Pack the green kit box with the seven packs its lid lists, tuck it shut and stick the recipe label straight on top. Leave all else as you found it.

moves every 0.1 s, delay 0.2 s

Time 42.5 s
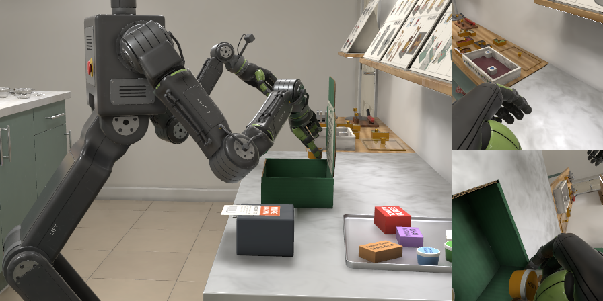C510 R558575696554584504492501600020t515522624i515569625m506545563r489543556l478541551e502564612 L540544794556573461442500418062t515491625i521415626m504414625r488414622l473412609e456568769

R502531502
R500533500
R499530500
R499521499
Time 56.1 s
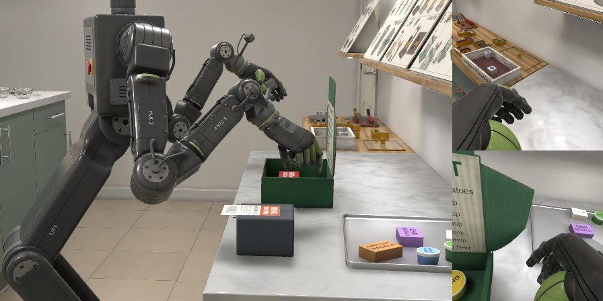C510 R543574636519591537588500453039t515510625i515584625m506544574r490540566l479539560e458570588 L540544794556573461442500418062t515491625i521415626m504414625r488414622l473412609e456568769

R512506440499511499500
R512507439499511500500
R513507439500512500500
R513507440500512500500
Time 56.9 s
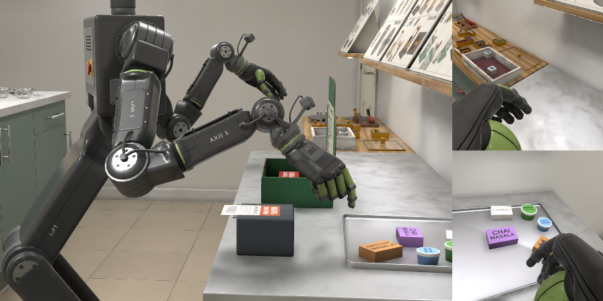C510 R553580582530591529568501427039t515510625i515584625m506544574r490540566l479539560e450563579 L540544794556573461442500418062t515491625i521415626m504414625r488414622l473412609e456568769

R511504453499509500500e514494494
R508503465499507499500e512495495
R504502479499505500500
R502500490499503500500
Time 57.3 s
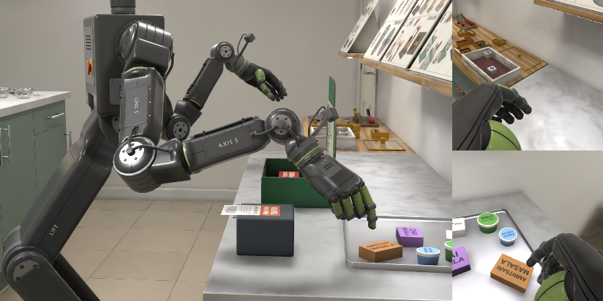C510 R560584554535591523554500416039t515510625i515584625m506544574r490540566l479539560e456560576 L540544794556573461442500418062t515491625i521415626m504414625r488414622l473412609e456568769

R500499497
hold
hold
hold
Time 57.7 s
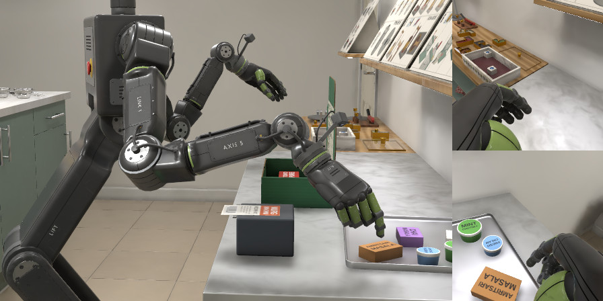C510 R561585547536591521550500414039t515510625i515584625m506544574r490540566l479539560e458559575 L540544794556573461442500418062t515491625i521415626m504414625r488414622l473412609e456568769

hold
hold
R499498503
hold
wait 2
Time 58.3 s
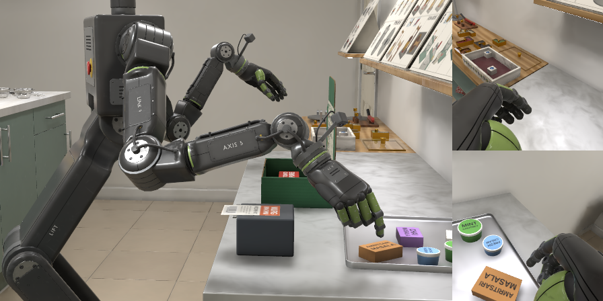C510 R561585548536591521550500414039t515510624i515584625m506544574r490540566l479539560e458559575 L540544794556573461442500418062t515491625i521415626m504414625r488414622l473412609e456568769

R506501504
R513504508
R518508510
R518513510
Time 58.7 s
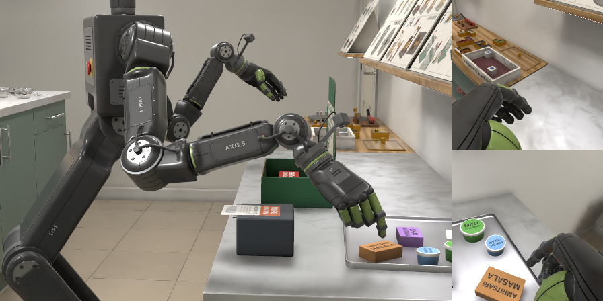C510 R563585549536591521550500414039t515510625i515584625m506544574r490540566l479539560e459560575 L540544794556573461442500418062t515491625i521415626m504414625r488414622l473412609e456568769

R512518507
R505520504
R501516502
R499511501t500506500i500494500
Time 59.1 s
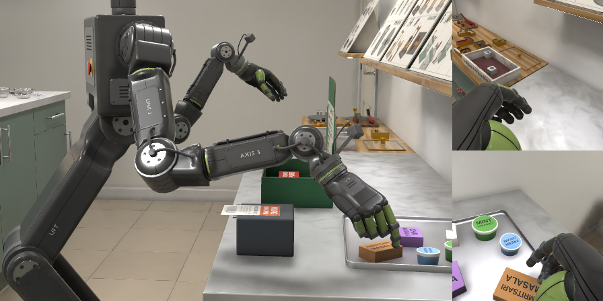C510 R570593552536591521550500414039t515510625i515584625m506544574r490540566l479539560e465561578 L540544794556573461442500418062t515491625i521415626m504414625r488414622l473412609e456568769

R498506500t500512500i500488500
Ri500488500
Rt500510500i500488500
Rt500499500i500498500
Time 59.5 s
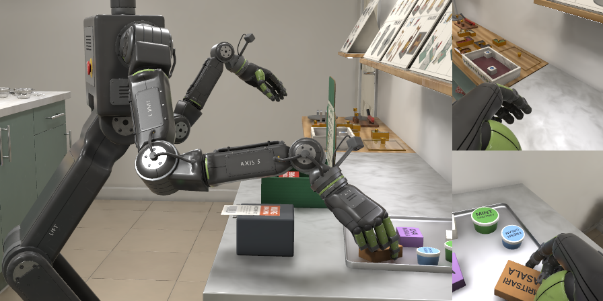C510 R570597552536591521550500414028t515517625i515577626m506544574r490540566l479539560e465563580 L540544794556573461442500418062t515491625i521415626m504414625r488414622l473412609e456568769

Rt500505499i501493499m500500498r500500498l500500499
R499499501t501511498i502488497m500500497r500500497l501500497
R499497501t501514497i502486497m500500497
R499490501t501516497i502484497m500500497r500500497
R499481501i501485497m500500497r500500497l501500497
R498467502500499499500m500500497
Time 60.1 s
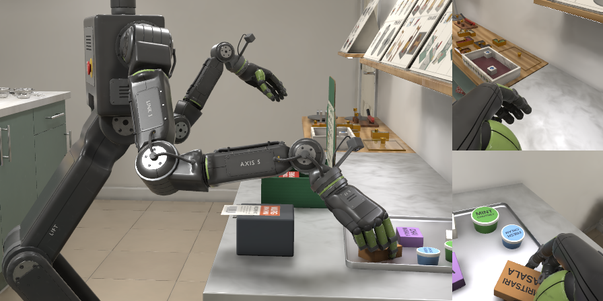C510 R570597552536591521550500414026t515518625i515573625m506544572r490540564l479539558e465563580 L540544794556573461442500418062t515491625i521415626m504414625r488414622l473412609e456568769

R497458505m500500497r500500497
R494462516500497500500m500500497r499500497l500500498e498491490
R490472529500494501500
R485483544500491501500m500500497r500501497l500501498
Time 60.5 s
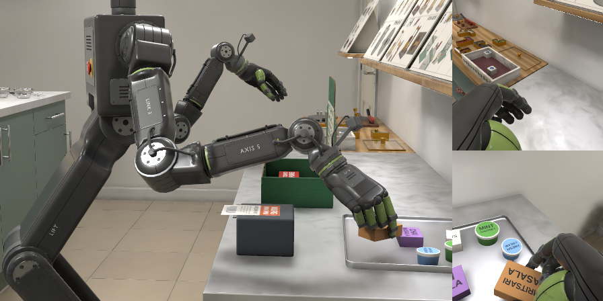C510 R569585553537591521551499414025t515519624i515573625m506544568r491540561l480539555e465560577 L540544794556573461442500418062t515491625i521415626m504414625r488414622l473412609e456568769

R481490555500490500500
R479493561501489500500
R478494562501488500500m500501498r499501499l500501499e486506506
R479494562501487500500e490504504
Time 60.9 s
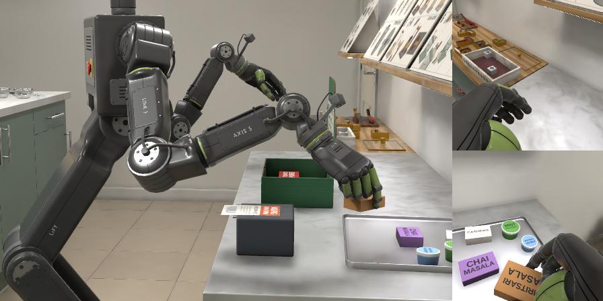C510 R564577571534591524560499420025t515519624i515573625m506544565r491540558l479540552e461561577 L540544794556573461442500418062t515491625i521415626m504414625r488414622l473412609e456568769

R479495563501487500500e495505506
R480495563500488501500r500502499l500501499e500506507
R482495564500488501500e506506508
R484496564501487500500e511507510
